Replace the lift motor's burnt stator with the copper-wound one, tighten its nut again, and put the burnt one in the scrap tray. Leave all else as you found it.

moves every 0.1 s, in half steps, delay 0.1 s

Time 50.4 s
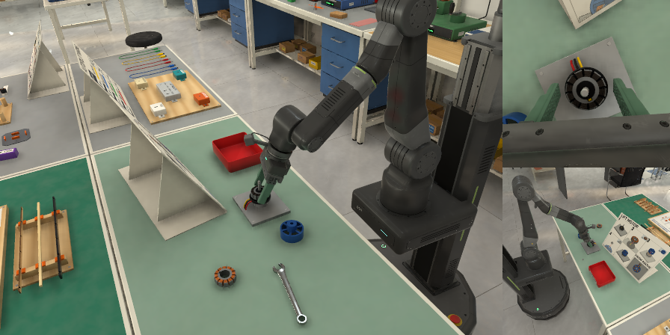C535 R493677472459591496490500599070e584562486

R500500502500500500460
R500496500500500500490
R500478500500500500490
R500456502500500500490
R500438504500504502500
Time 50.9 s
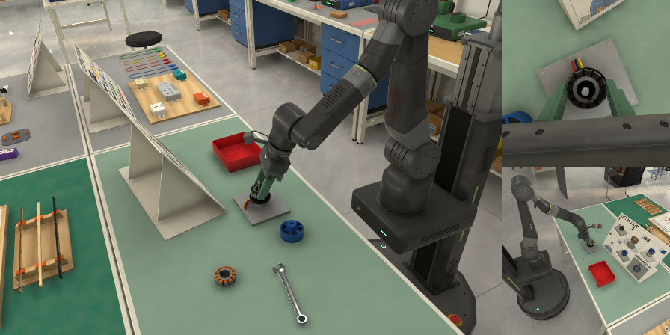C535 R493674472460591496490500599051e585561487

R500428508500510502500
R496424524500514500500
R490432542500516500500
R484460566500518500500
R478488584502518500500
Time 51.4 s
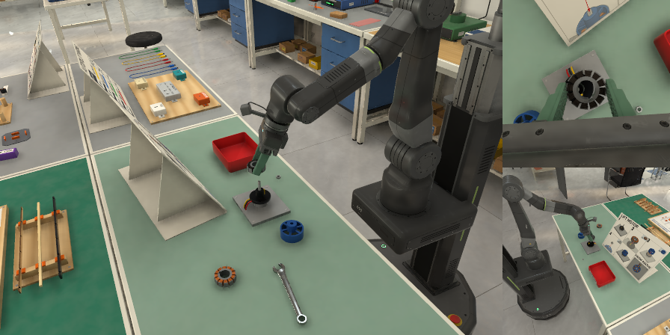C535 R492657479459591500500500600051e595559491

R476510596502520500500
R476520598500520500500
R474524600500520500500
R474524600502520500500
R476524600502520500500
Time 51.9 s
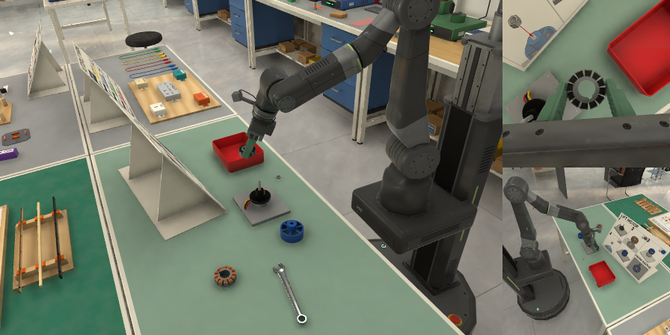C535 R485661504460591507518501598051e589560494

R476524600502520502500
R474524600502520502500
R476524598502520500500
R478524588500518500500
R482526574500516500500
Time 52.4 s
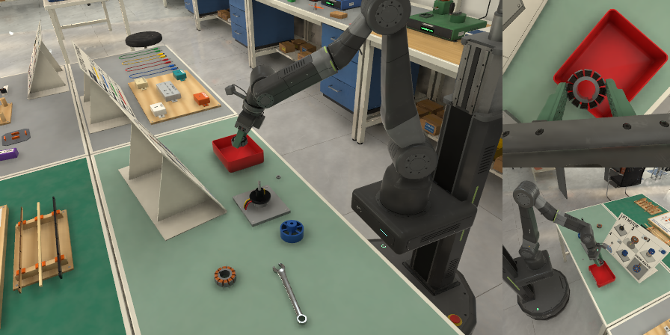C535 R478667530462591514536500593051e576563499

R490528548502512502500
R496526524502508502500
R500514506
hold
hold
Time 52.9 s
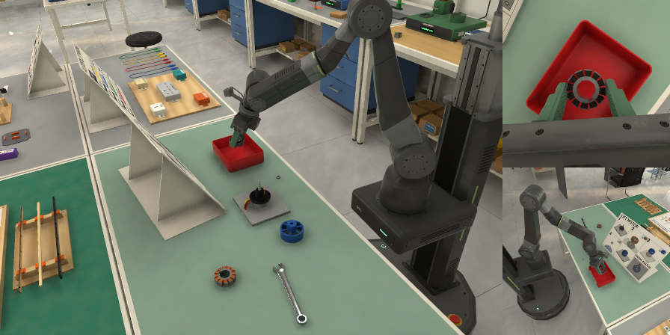C535 R476673539463591518543500590051e568566502

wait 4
R502496498
hold
hold
hold
R500512502
R500526504
R500538504
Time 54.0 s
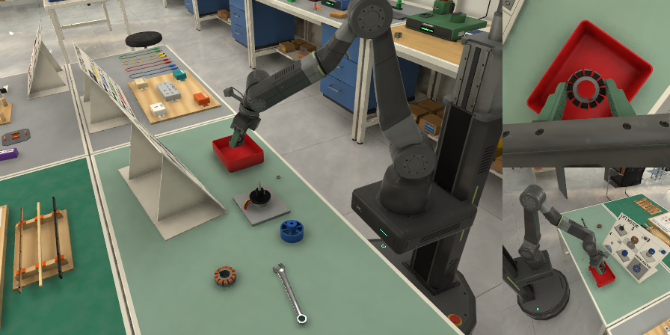C535 R476674539463591518543500590051e567566502

R502542500
R502540498
R502532498
R502520500
R502510500
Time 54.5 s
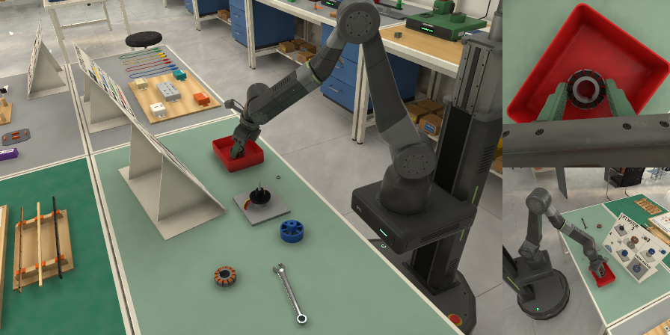C535 R475685540463591517543500590051e561569504

R502504498
hold
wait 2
R502500500500500500517
hold
hold
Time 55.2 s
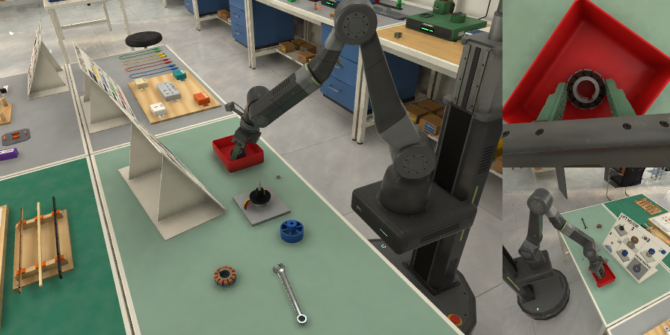C535 R475686540463591517543500590051e560570504

hold
hold
hold
R502486498
R502464498
R502446500
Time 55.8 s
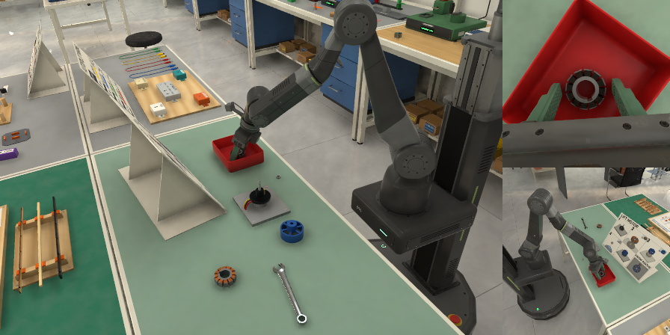C535 R476686540463591517543500590068e560570504

R502440500
R502436492500496498500
R502426478498490494500
R506432454498486492500
R510450426498484492500
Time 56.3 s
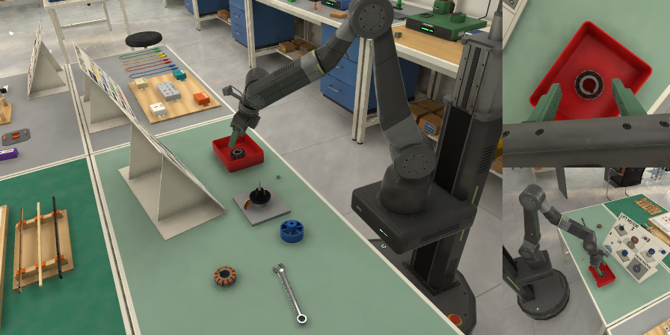C535 R476670538464592516540500592068e570566502

R510474402496484492500
R510490392496484492500
R508500388496484492500
R508504388498482492500
R506504388498482492500
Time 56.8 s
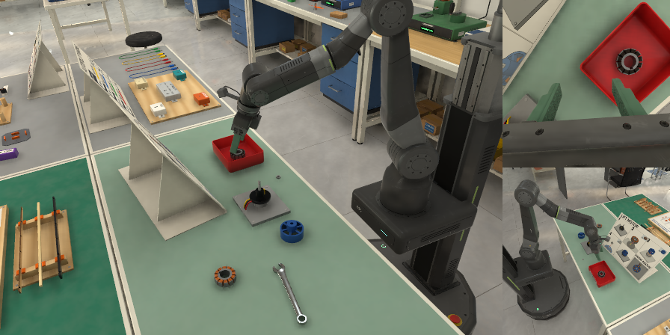C535 R478663513469595509526500597068e576563495

R504502388498482490500
R502502388496484490500
R502504388496484492500
R500504390498482492500
R498502390498482490500
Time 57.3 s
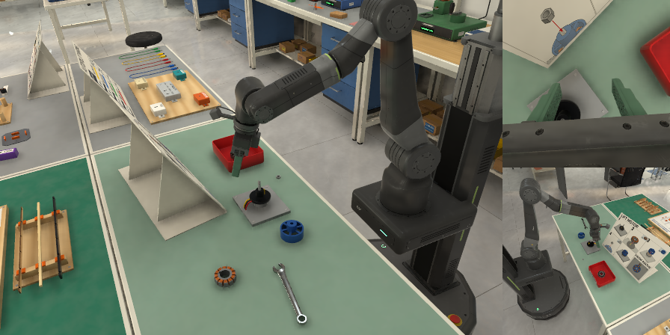C535 R478664483476597503510500599068e574564487

R496502390498484490500
R496502390498484492500
R494502390500482492500
R492502390500482492500
R492502392500484492500
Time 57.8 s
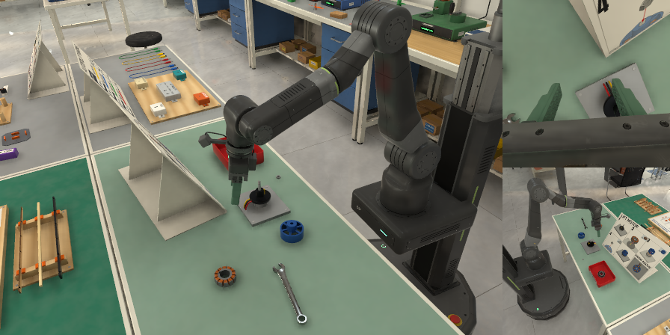C535 R477665454484599500494499600068e568568476

R490502392500484492500
R490502392500482490500
R488502394500482490500
R486508398500484492500
R486522402500484492500
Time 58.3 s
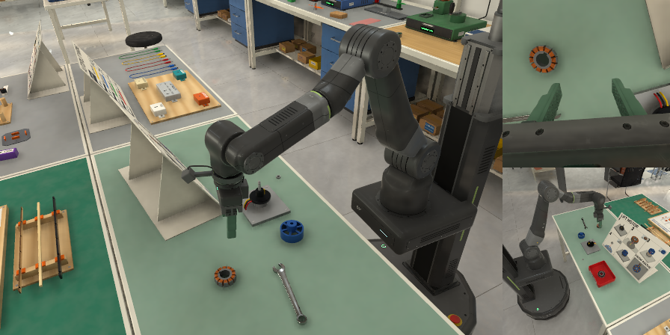C535 R474665425493600499479499598068e558577462

R488542420500484492500
R492562448500486494500
R496562474500490496500
R498548490500492498500
R500528498500496498500
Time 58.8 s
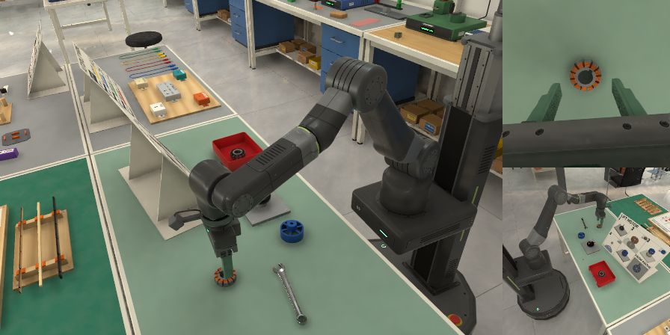C535 R471678407499600500466500594068e549589449

hold
hold
hold
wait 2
R500498504
hold
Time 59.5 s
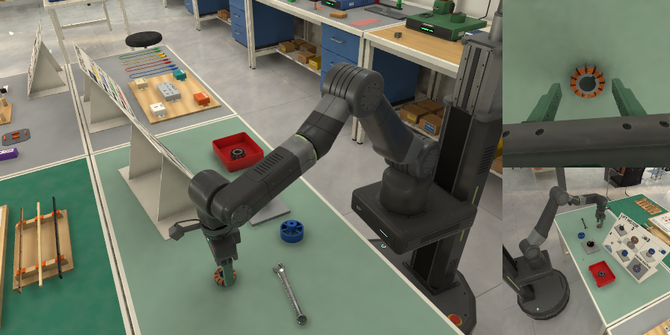C535 R471681406500600500464500593068e548591448

hold
hold
R502516502500498500500
R502532502
R502532502
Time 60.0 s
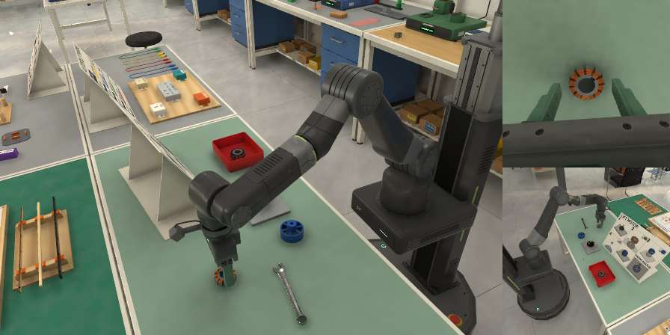C535 R471684407500600500464500593068e547591448

R502522502
hold
R502504502
hold
hold
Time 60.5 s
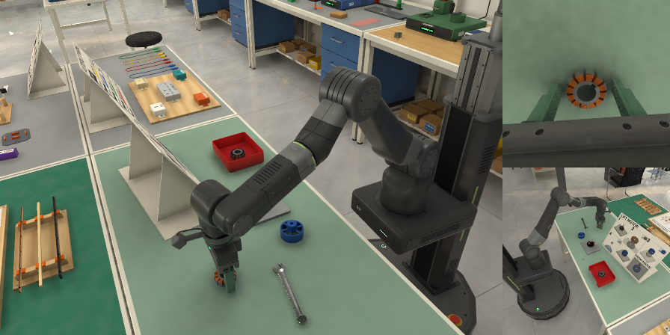C535 R471688407500600500464500593068e546593447

R500498502500500500460
R500498502500500500460
R502498502500500500460
hold
R502498502500500500460
R500498502500500500490
R500496502500502502490
R502484502500508502490
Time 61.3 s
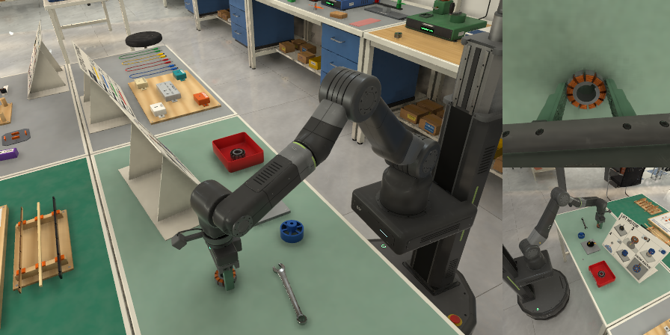C535 R471688407500600500464500593051e546593447

R504472506500516500500
R506466518500526500500
R510466530500534500500
R514468538500538500500
R516474540500540500500
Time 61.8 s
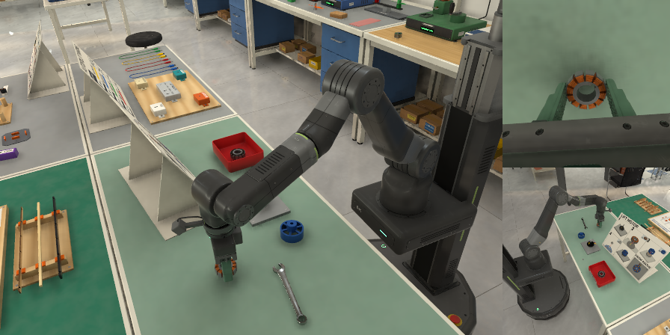C535 R472682410500600500481500598051e549589450

R516478542500540500500
R516480544500540500500
R516482546500538500500
R516482546500538500500
R516480544500540500500
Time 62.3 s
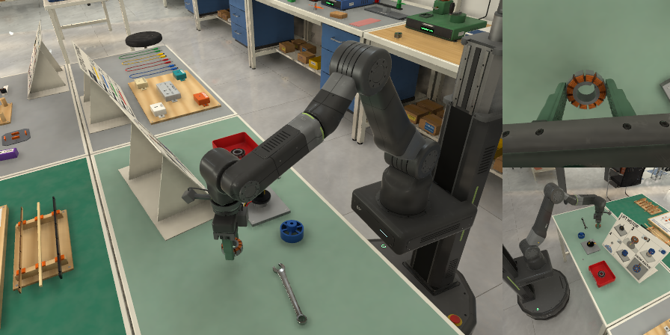C535 R476677421500600500518500598051e554582457

R516480544500540500500
R516482544500538500500
R516482544500538498500
R516482544500538498500
R516482544500540500500
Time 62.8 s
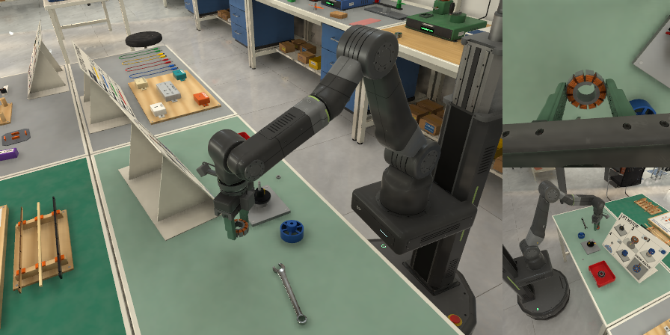C535 R480673432500600500552500586051e558576464

R516482544500540500500
R516480544502538500500
R516482544502538500500
R518482544500540500500
R518482544500540500500
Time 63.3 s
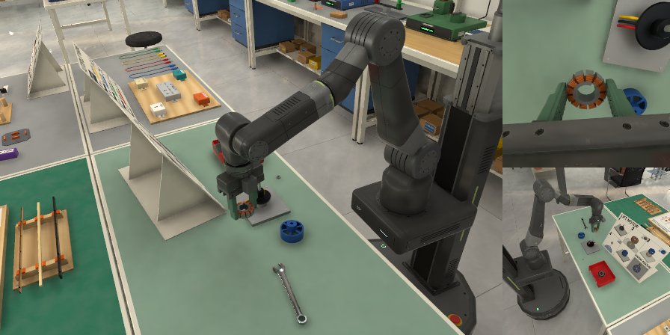C535 R484668444500600500579500561051e564571471

R516480544500538500500
R516482544500538500500
R516482544500538500500
R516482544500540500500
R516482544500540500500
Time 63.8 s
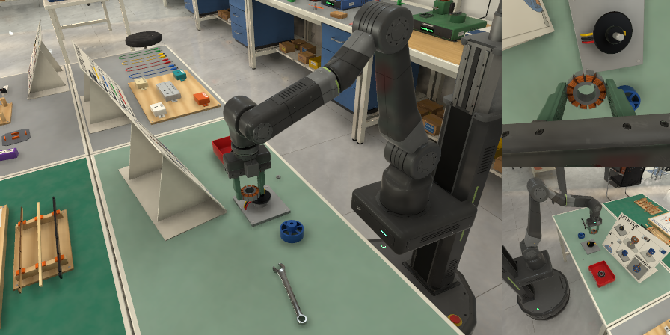C535 R488664456500600500596500529051e570567478

R518486546500538500500
R518490546502538500500
R516498544502540500500
R516508540500538500500
R512522532500538500500
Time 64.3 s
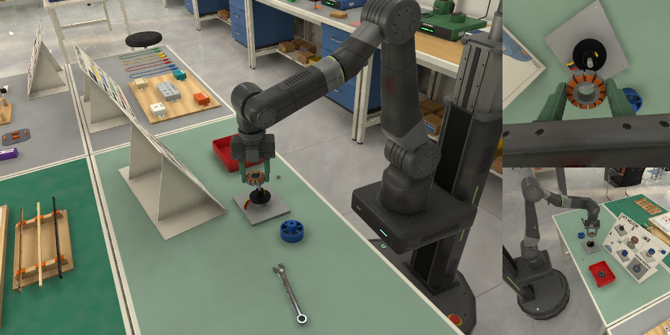C535 R492661467500600500600500493051e575564483

R508532520500534500500
R506536510500526500500
R502532504500518500500
R502526502
R502520500
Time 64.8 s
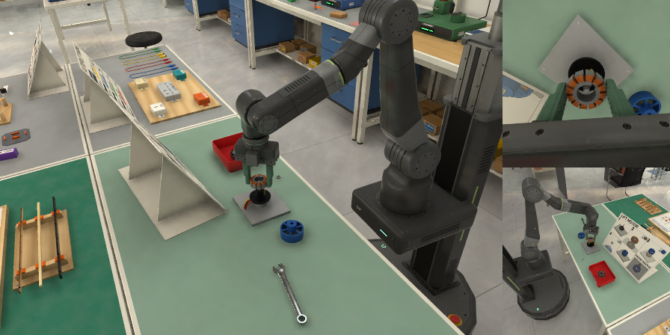C535 R494669472500600500594500466051e573565484

R502510500
hold
hold
R502502500
R502504500
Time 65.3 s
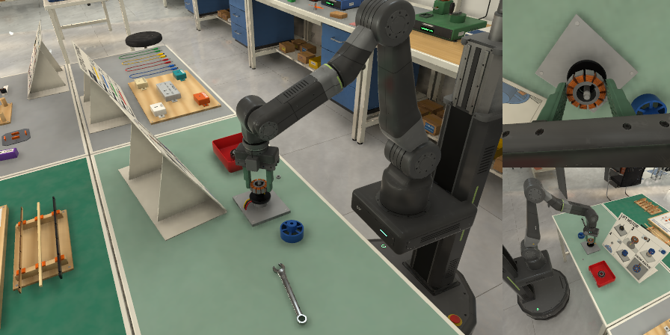C535 R494673472500600500594500465051e572565483

R502506500500502500500
R502506500
R502504500
hold
hold
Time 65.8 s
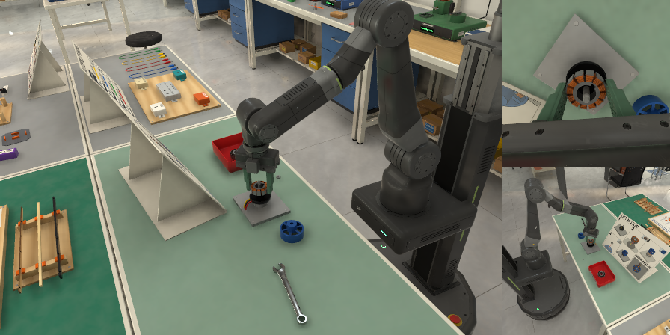C535 R494674472500600500594500465051e571566483

R502508502
R502518502
R502520500
R502514500
hold
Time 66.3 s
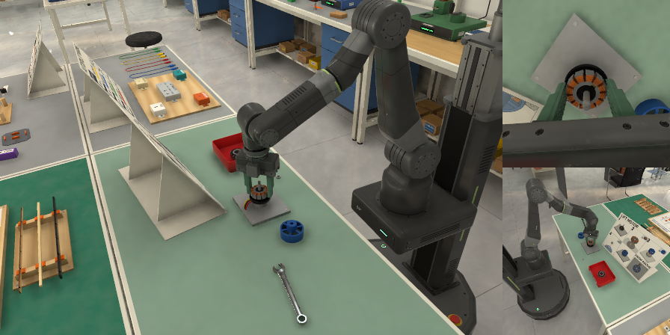C535 R494678472500600500594500465051e569566482

hold
hold
hold
R502500500500500500527
hold
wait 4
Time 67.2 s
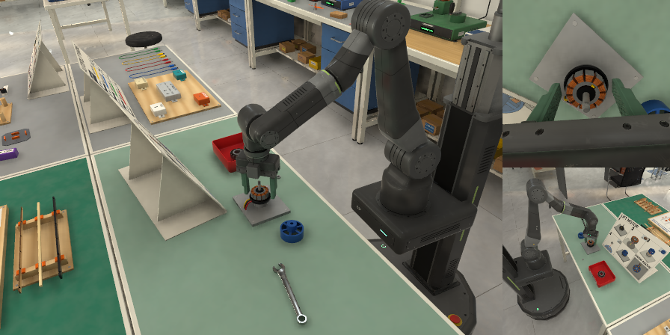C535 R494678472500600500594500465078e569567482

R500488502
R500466502500498500500
R502456500502492500500
R502464500504480500500
R502472498504470498500
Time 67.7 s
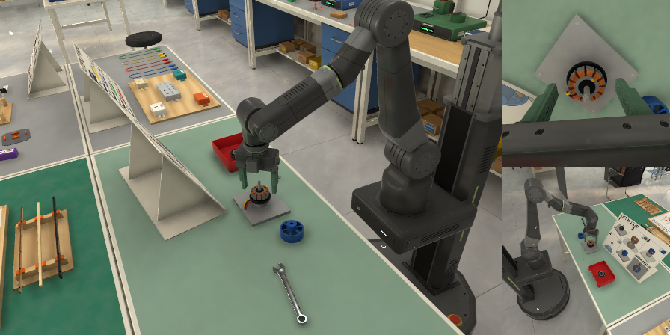C535 R494673472500600501594500467078e572566483

R504472498506466498500
R504470494506464500500
R506472492506462500500
R508474490506462500500
R510476486506462500500
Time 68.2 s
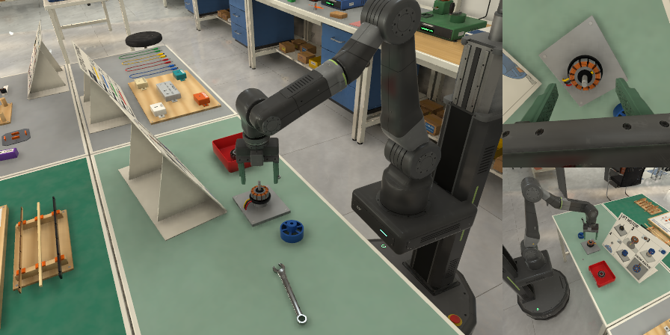C535 R494666471500600506600500497078e575564483

R512480482508462500500
R514484480508462502500
R516488478506462502500
R516492476506464502500
R516496476506464502500
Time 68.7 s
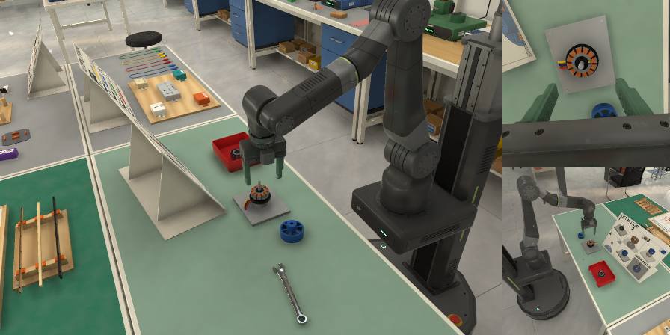C535 R497661466496599512595500532078e580563482

R516500476506462504500
R516502476504462504500
R514504476504462504500
R514504476504464504500
R516504474504464504500
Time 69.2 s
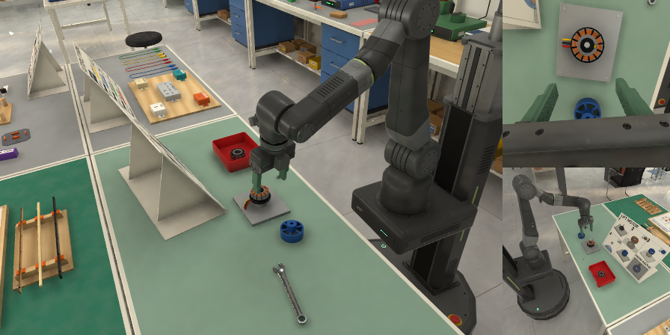C535 R501661460489598514578500563078e584562481

R516504476504462506500
R516506476504462506500
R516506476504462506500
R516504476502464506500
R514504476502464506500
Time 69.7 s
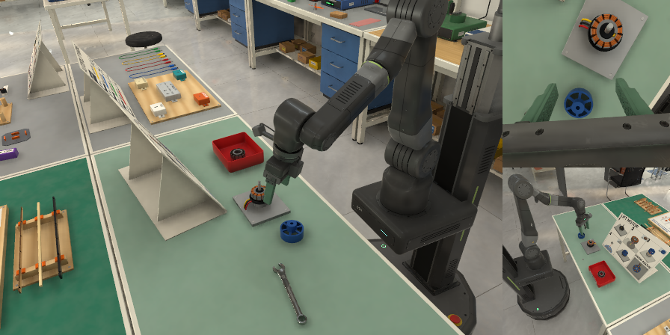C535 R505663453479597513552500586078e589561482

R514506478502462506500
R514508478502462506500
R516510478502462506500
R514512478500462506500
R512514480500464506500
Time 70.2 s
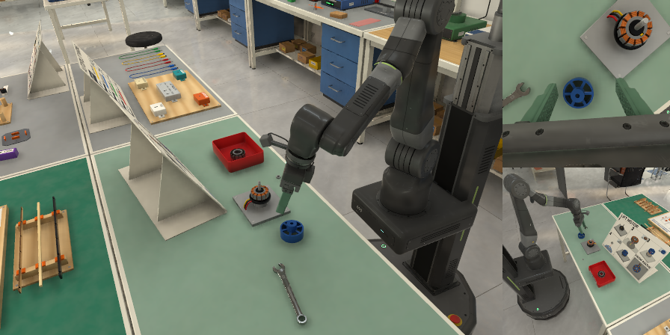C535 R509665446470595506519499598078e593560483

R512518482500464506500
R512520482500462506500
R510522486498462506500
R508524490498462506500
R506524492498464506500
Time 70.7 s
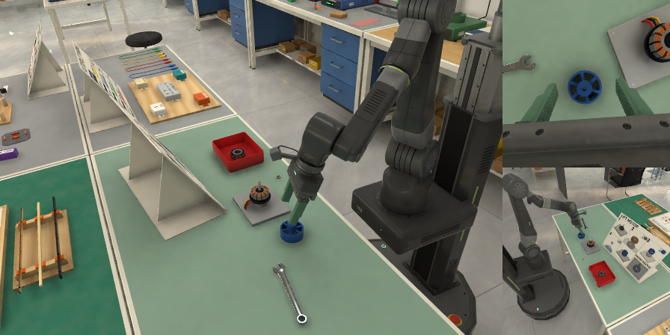C535 R512670441465594495485499599078e595560484

R504522496498468506500
R502518498498474506500
R500514500498482504500
R500508500498490502500
R500502500
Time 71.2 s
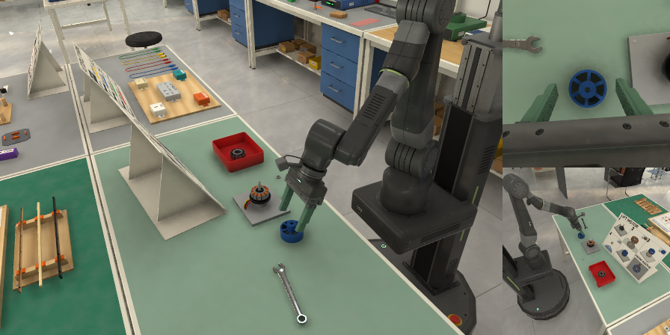C535 R512675440463592484459499591078e594560483

hold
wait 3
R500502500
hold
hold
hold
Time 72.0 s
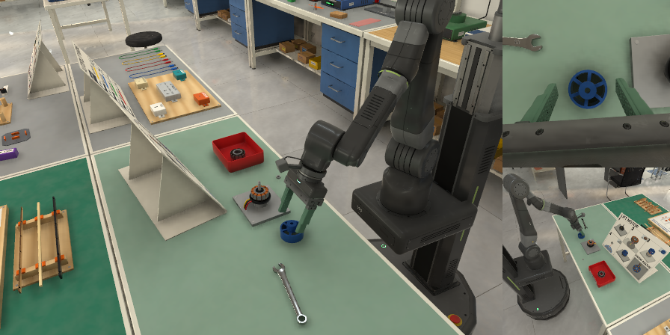C535 R512676440463591483458500591078e593560483

R502516502
R502534504
R502542502
R502540502
R500532500
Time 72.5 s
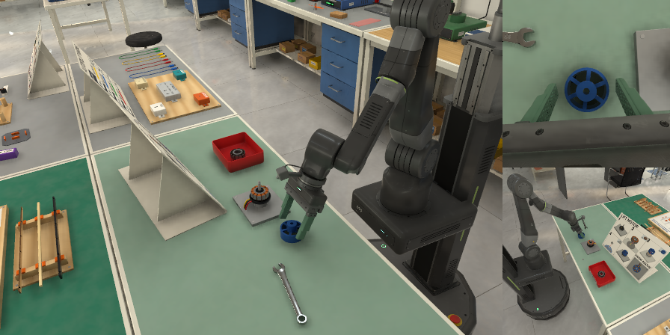C535 R513683440463591483458500591078e590561480

R500522502
R500510502
R502502502
hold
hold
R500500500500500498460
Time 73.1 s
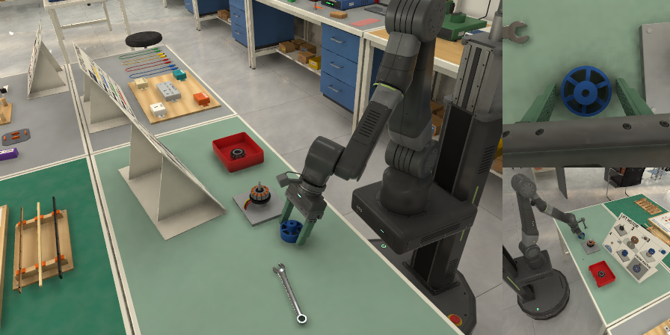C535 R513687440463591483458500591078e586562477

R500500500500500498460
R500500500500500500460
hold
R502498502500500500460
R502498502500500500490
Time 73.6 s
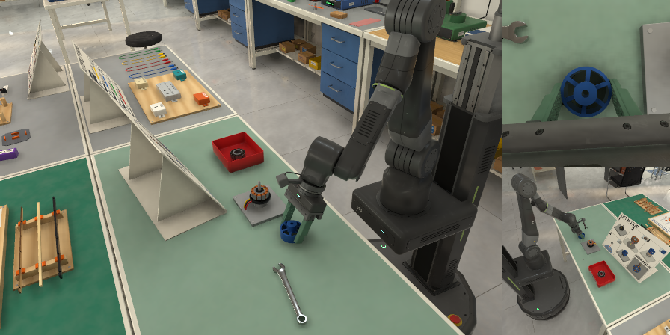C535 R513687440464592483458500591061e586563477

R500494502500500500490
R498470504500504500490
R492440512500510500500
R482420532500514500500
R468416552500516500500
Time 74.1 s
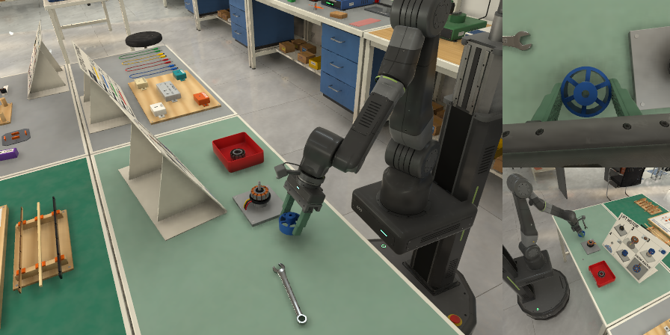C535 R511679442463592485462500592061e590561480

R458424568500518500500
R452434578500520502500
R450442582502520502500
R450450580502518500500
R456474570502516500500
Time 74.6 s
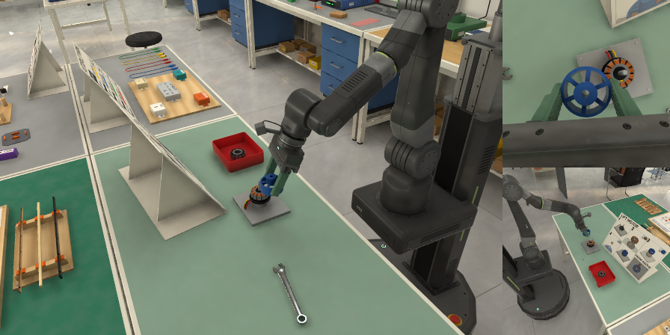C535 R500661461461591491478500598061e598559490

R464502558500514500500
R476534538500512500500
R488552520502510500500
R496544508502506502500
R500526502
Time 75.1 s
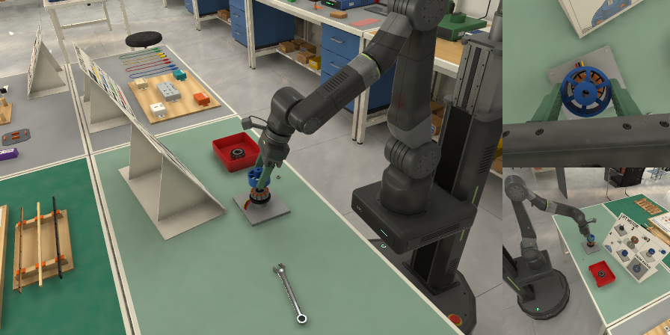C535 R493666472461592496489500599061e591560489

R502512500
hold
hold
hold
R500504500
R500510502500502500500
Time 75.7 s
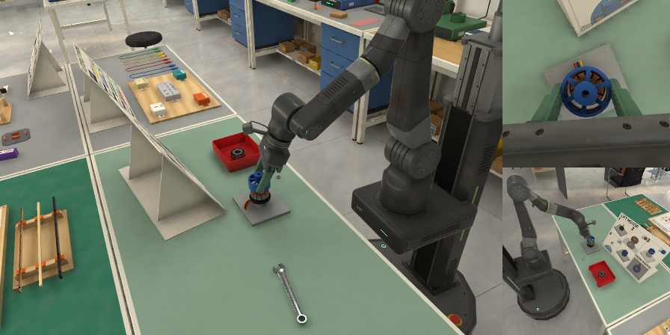C535 R493669472460591496489500599061e589560488

R502518502
R502518500
R502512500
hold
hold
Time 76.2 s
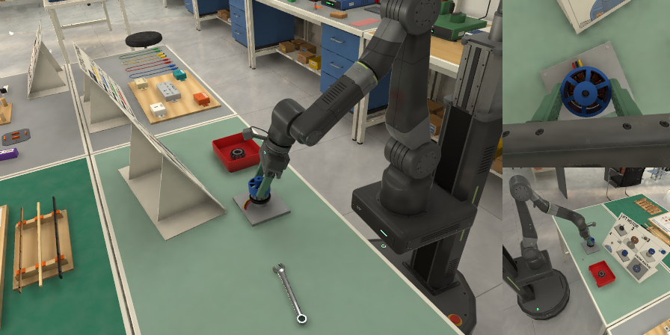C535 R493673472460592496490500599061e587561487

hold
R500510500
R500520500
R500522500
R502514500
hold
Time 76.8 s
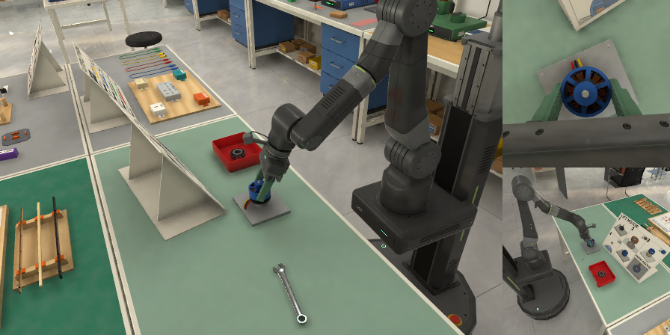C535 R493677472460592496490500599061e584562486

hold
hold
R502500502500500500514
R502500502500500500512
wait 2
R500500500
hold
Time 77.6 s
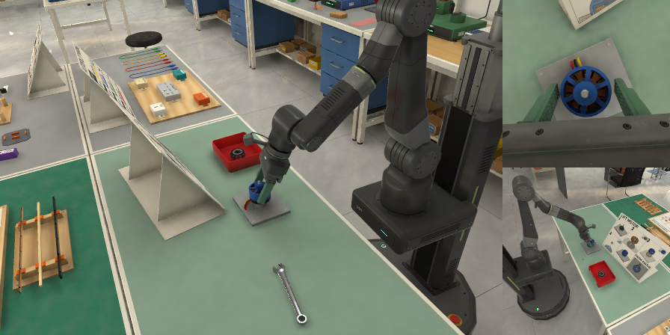C535 R493677472460592496490500599075e584562486

R500488500
R502466500
R504444504500502496500
R506430510500508490500
R512440526500514486500
